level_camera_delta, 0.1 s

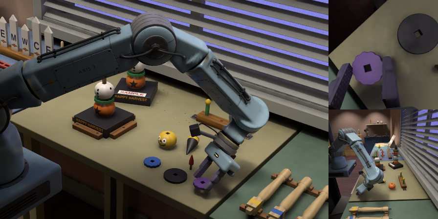R 129 782 1148, -59 77 -25, -39 0 92, 45. Camera 817, 2 46 89, 100 -5 0

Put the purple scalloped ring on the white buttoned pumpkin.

R469464536500517500490
